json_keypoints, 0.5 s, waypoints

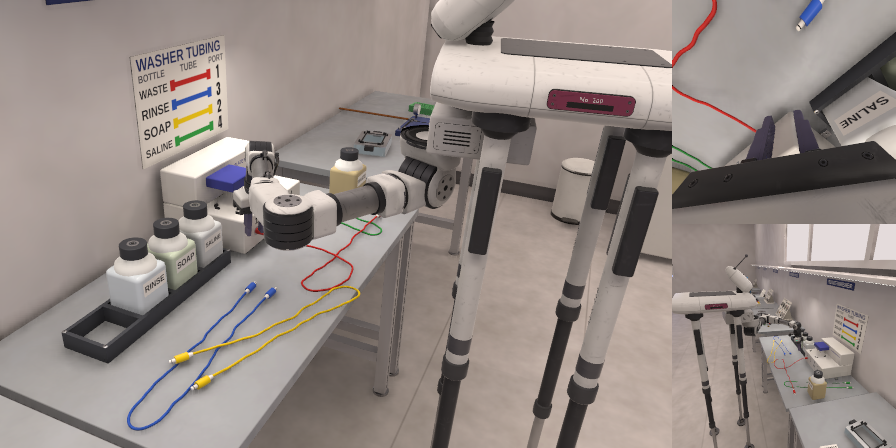R 674 -62 111, 13 -12 -98, 67 74 0, 28. Base. Camera 157 1217 823, 20 -87 -45, -97 -25 4
{"arm": {"points": [658.3, -47.3, 229.6, 657.8, -79.5, 111.5, 689.7, -44.2, 111.3]}, "base": [0.0, 0.0, 0.000]}

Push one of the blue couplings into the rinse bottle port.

{"arm": {"points": [648.0, 24.2, 221.2, 641.8, -19.1, 106.7, 686.5, 4.6, 106.5]}, "base": [0.2, 0.0, 0.000]}
